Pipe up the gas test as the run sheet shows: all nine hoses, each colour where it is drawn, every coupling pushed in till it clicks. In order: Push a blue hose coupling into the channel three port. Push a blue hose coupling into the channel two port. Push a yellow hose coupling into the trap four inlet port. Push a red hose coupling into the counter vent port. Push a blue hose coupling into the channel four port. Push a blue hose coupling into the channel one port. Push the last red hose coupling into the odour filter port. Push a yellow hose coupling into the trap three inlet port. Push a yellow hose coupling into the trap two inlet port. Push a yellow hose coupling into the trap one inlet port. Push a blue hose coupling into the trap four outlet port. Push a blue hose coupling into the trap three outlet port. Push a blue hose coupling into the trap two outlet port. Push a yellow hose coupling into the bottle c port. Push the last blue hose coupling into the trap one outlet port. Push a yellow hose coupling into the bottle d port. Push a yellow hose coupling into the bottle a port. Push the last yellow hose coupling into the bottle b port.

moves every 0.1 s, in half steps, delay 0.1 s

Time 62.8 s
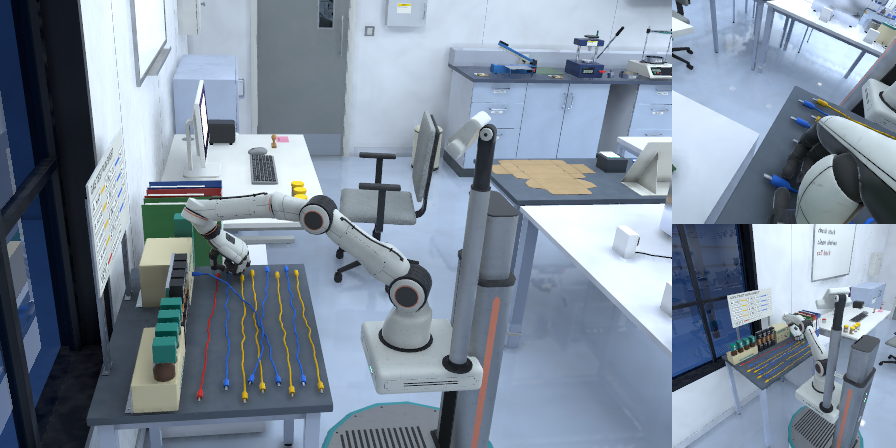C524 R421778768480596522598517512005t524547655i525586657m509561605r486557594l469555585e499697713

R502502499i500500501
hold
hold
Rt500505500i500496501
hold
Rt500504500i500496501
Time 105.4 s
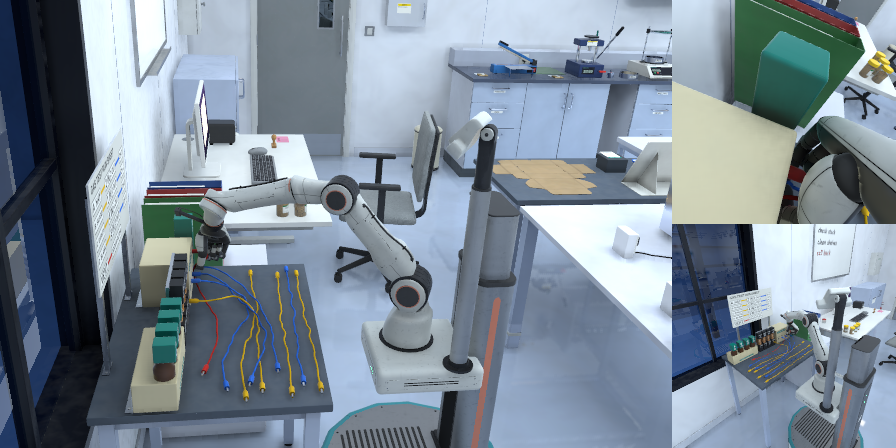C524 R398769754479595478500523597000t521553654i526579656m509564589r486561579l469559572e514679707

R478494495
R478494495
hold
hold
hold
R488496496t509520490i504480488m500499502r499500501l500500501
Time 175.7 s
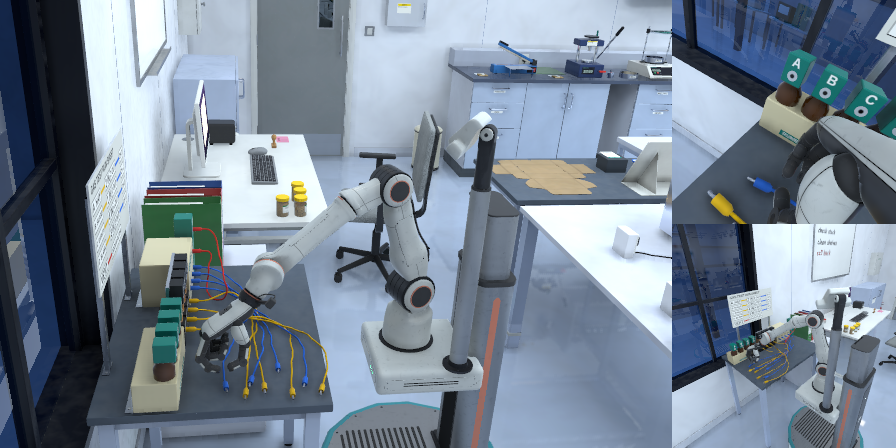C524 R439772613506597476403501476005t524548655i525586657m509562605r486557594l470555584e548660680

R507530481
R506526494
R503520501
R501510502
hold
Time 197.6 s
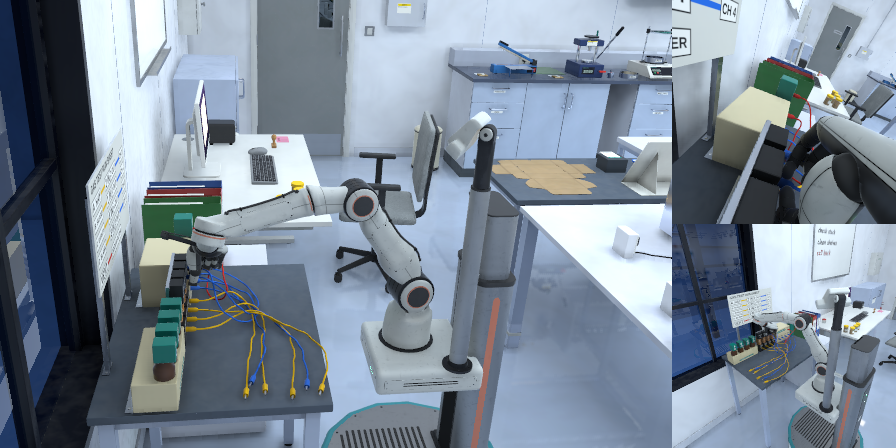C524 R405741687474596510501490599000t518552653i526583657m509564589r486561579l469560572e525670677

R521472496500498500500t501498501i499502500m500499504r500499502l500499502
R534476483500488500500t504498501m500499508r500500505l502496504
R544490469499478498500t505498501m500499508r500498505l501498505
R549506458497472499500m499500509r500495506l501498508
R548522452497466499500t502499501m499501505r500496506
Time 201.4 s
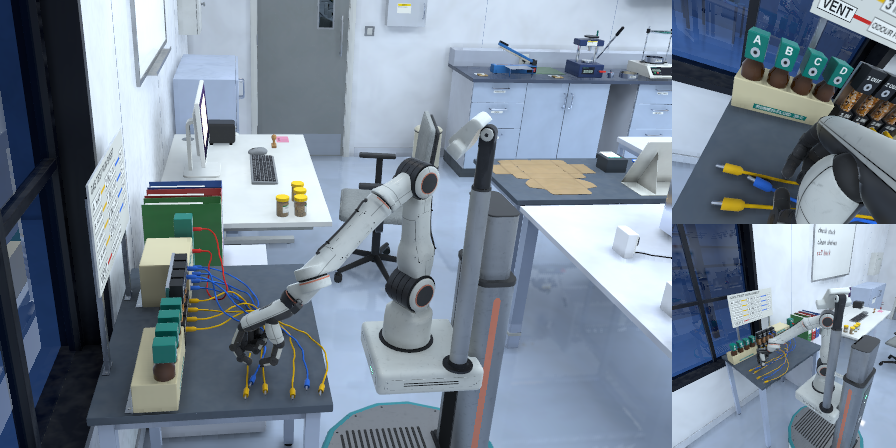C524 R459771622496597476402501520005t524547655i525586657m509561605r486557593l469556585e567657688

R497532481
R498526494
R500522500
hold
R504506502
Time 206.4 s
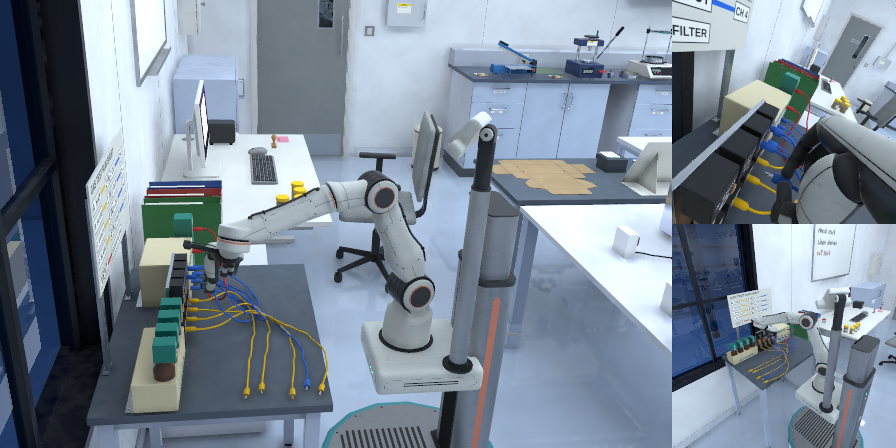C524 R419741675475596507488489599000t524557655i525583657m509564592r486561581l469558574e538664677

hold
Rt504522486i504479487l501501499
hold
R498498501498500501500
R492496498493500504500
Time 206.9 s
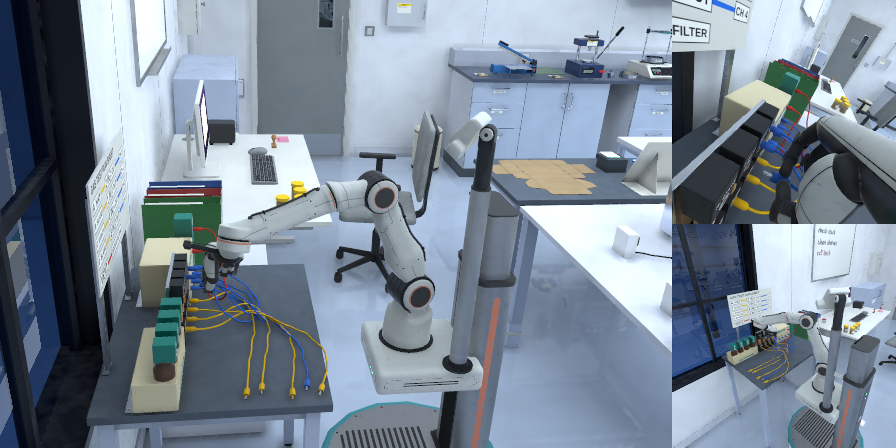C524 R419741675475596507488490599000t526557654i530583657m509563590r486561580l469559573e538664677

R483496496490500507500
R481496496490500507500
R481498496492500505500
R482498498
R483498499
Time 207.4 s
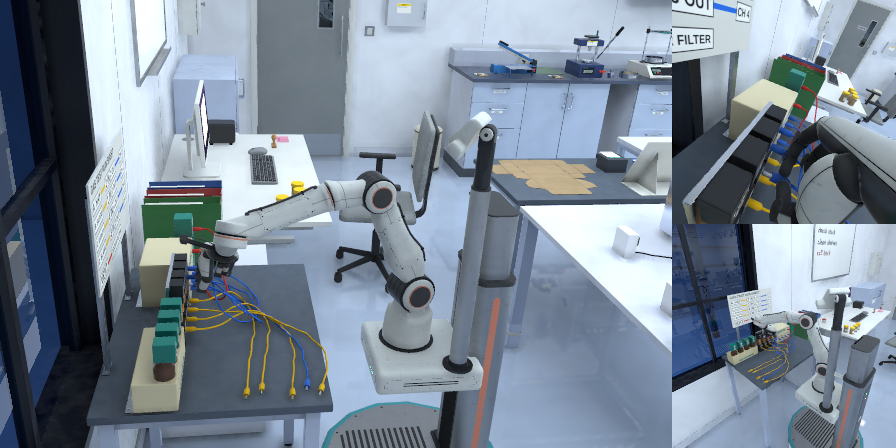C524 R414741673471596500488496599000t526557654i530583657m509563590r486561580l469559573e537664677

R484496501
R487496502
hold
R493498500t507522487i500478487m500501499r500501499l500500499
hold
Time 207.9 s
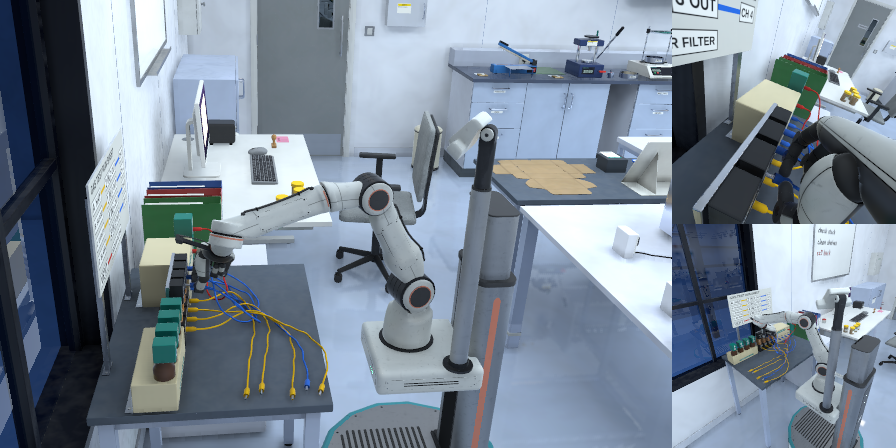C524 R411741673470595500489496599000t522558654i530583657m509564590r486561580l469559573e534665677

hold
Rt510522486i504479487
hold
R501496502
R507494503500498500500
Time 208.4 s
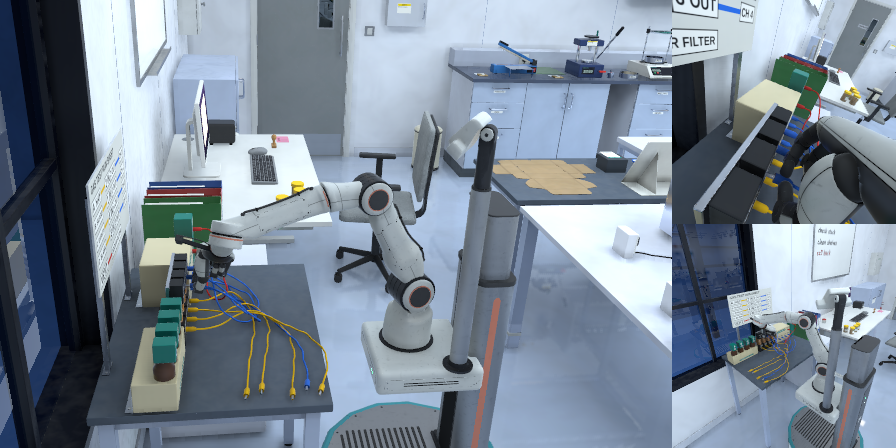C524 R411742673470595500489496599000t523558654i529583657m509564589r486561579l468559572e534665677

R514496503
R521498503
R521498503
R519496504
R517498504
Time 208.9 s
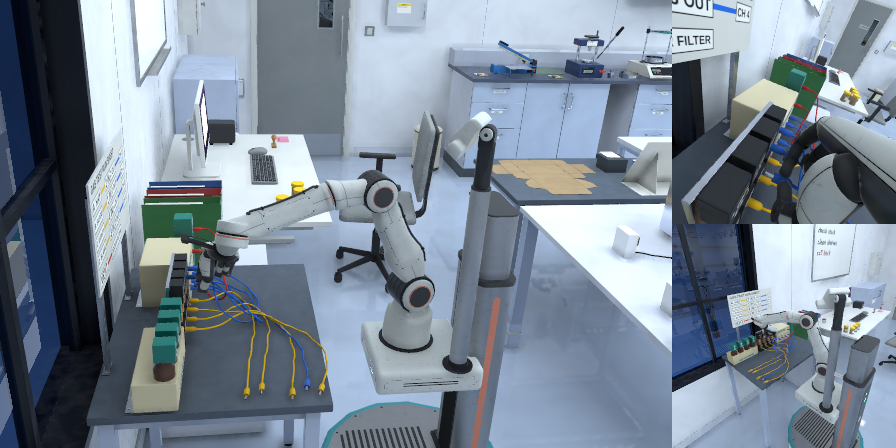C524 R415741673470595500488496599000t524557654i529583656m509564589r486561579l468559572e538664678

hold
hold
hold
R498500501501504494500
R496500501502506492500
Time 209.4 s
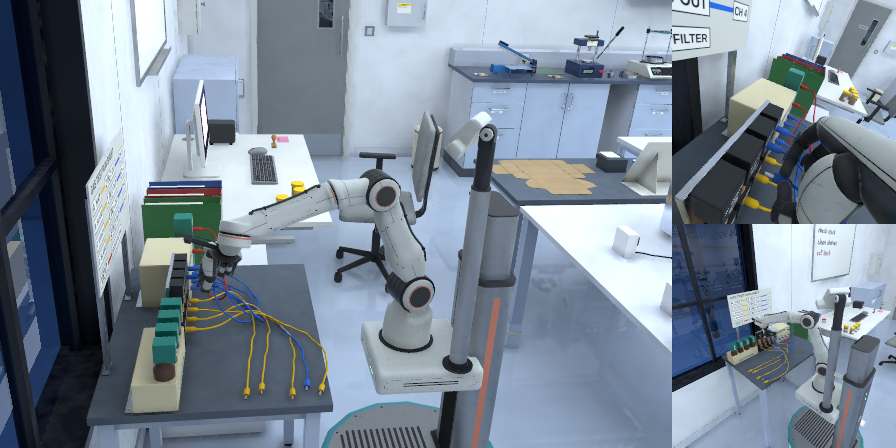C524 R416741674471596500488496599000t524557654i529583656m509564589r486561579l468559572e539663678

R493500500503508491500t508522487i501479488
R494498499505508490500
R492500498505508492500
R489500498503506493500t507523486i504480489
R487500499
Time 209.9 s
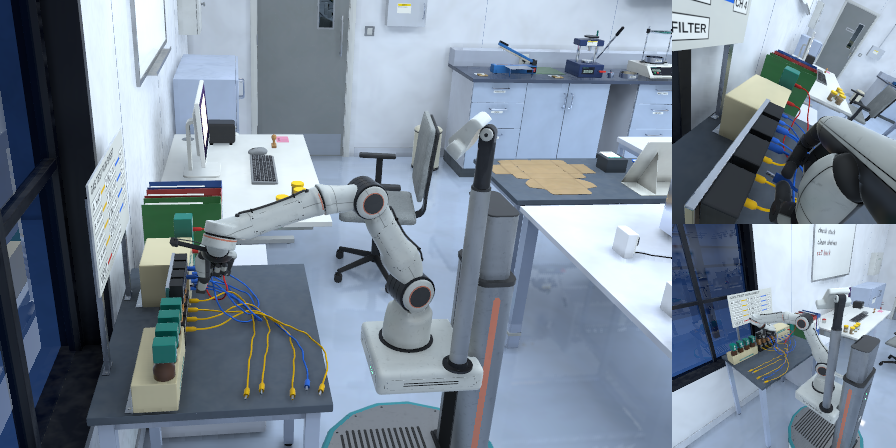C524 R414742673479598505495494600000t526557655i526583656m509564589r486561579l468559572e531667675

R486498500
R486498500i501479488
R487498502
R491498501i500478487
hold
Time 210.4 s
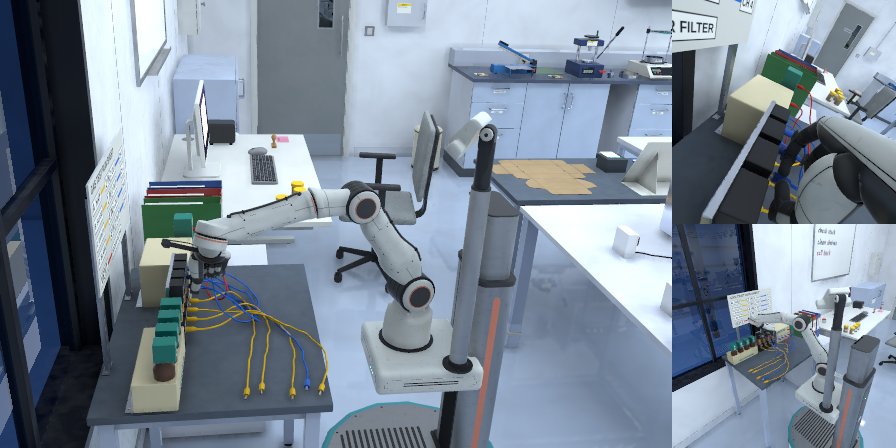C524 R411742673481598506496493600000t527557655i532583657m509564589r486561579l468559572e526670673

hold
Rt507523485i503479487
Ri504480488
hold
R495500503
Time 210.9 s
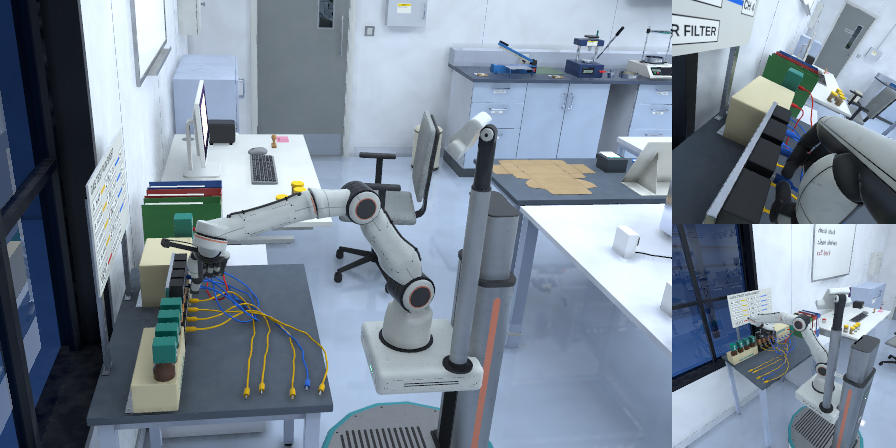C524 R410741672480598506495493600000t525557655i525583656m509564589r486561579l468559572e526670673

R489500502500498500500
R484500501500504500500
R484500501500510500500
R481500500500508500500
R477500501500504500500t503522487i504479488
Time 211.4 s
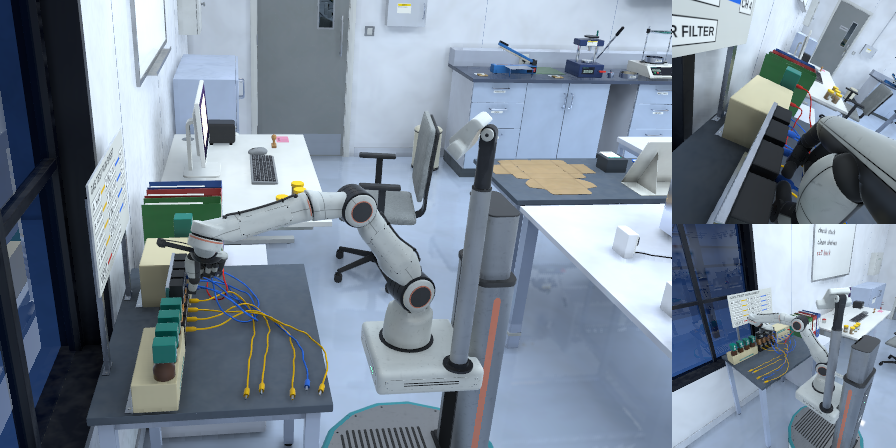C524 R409742672480598506500493600000t525557654i525583656m509564589r486561579l468559572e523672672

R476500499
R477502498
R486500500
hold
hold
R491500501502498499500t503511495i498488494
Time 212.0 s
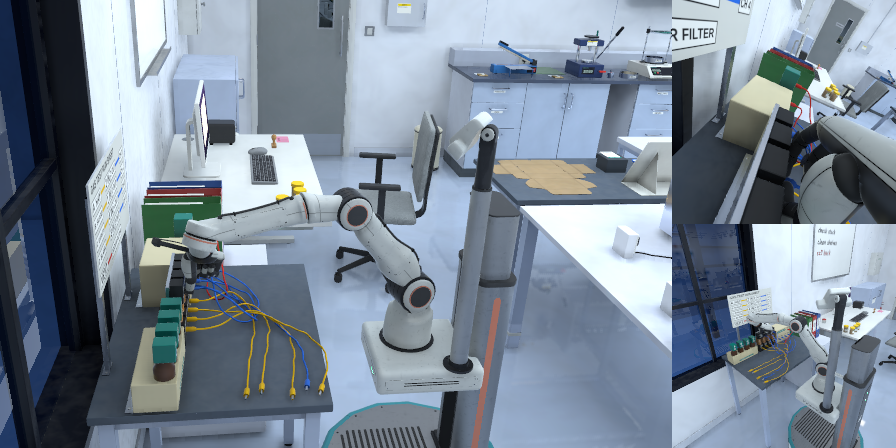C524 R406742672480598506502494600000t521558654i531583657m509564589r486561579l468559572e520675671

R496500501t500499500i500499500
R501500502i501501500
R506500501t501498500i501502500
R506498501t501498500i501502500
R507492500t500497500i500503500
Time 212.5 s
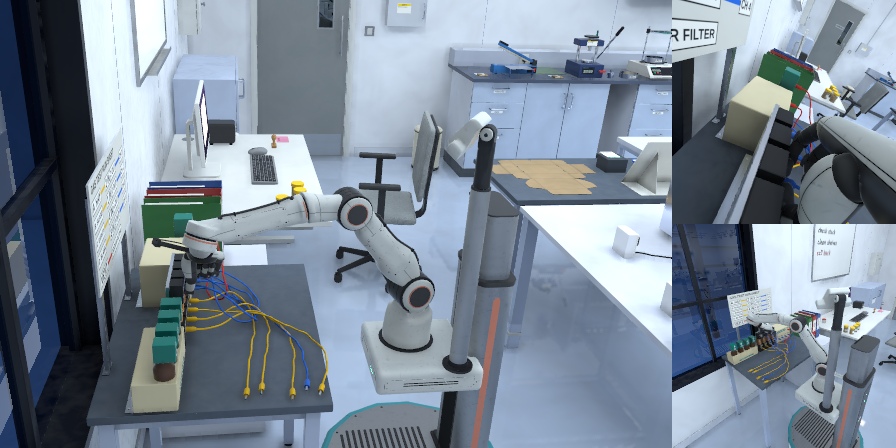C524 R406741672480598507502493600000t521556654i530585657m509564589r486561579l468559572e520674671

R514478500t500497500i501504500
R521466496500496500500t500497500i500503500m500500501r500500501l500500501
R531476482498484501500t501495500i497499500m500499507r500500504l500499502
R540496469496474501500t502495501i497497500m500499508r500497508l501497507
R542512461496468501500i497497500m500500508r500495507l501498504
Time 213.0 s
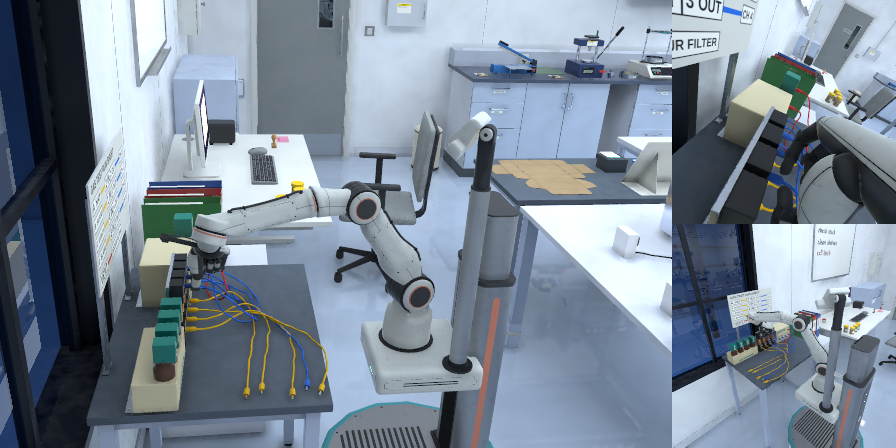C524 R411737670480598506496494600003t522552654i530589657m509564592r486561581l468559573e526670672

R539520458496464501500t502498501i498499500m499499508r500498507l501498507
R538524456496464501500t501499500i498500500m499499507r500499506l501499506
R538522456496464501500m500499505r500500503l501499505
R539524458494464499500r500500503
R539524458494464499500l501500501
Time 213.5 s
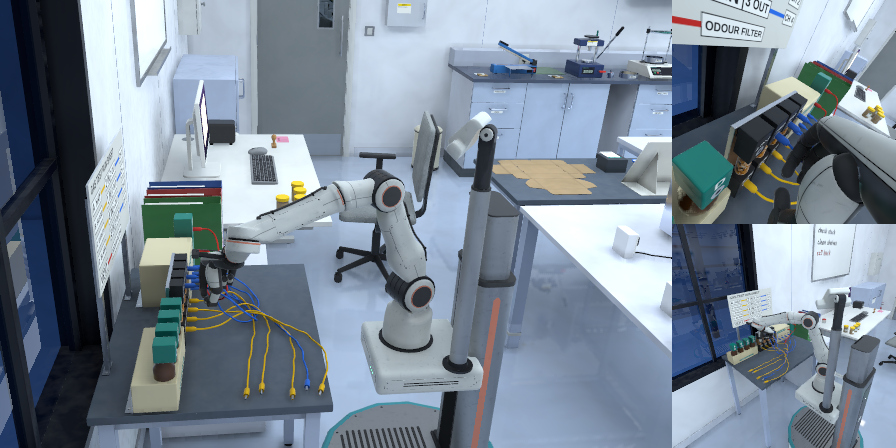C524 R422743656480598495461497592005t524548655i526586657m509562605r486557592l469555584e542662676

R538522459494464499500
R538522456494462499500
R537524457494464499500
R537524457494464499500
R537522457494464499500
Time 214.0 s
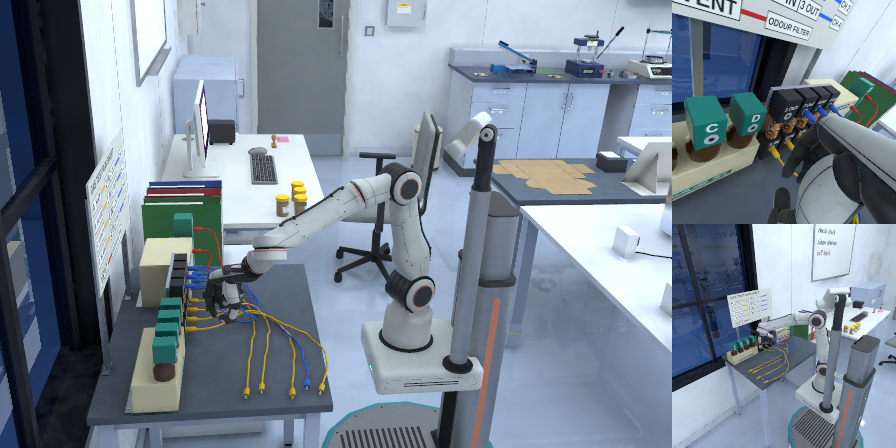C524 R432750643485598485432501573005t524548655i526586657m509562605r486557594l470555584e553659681

R537522457496464498500
R537524457495464496500
R537524457495464496500
R535524458496464498500
R535524455496462498500
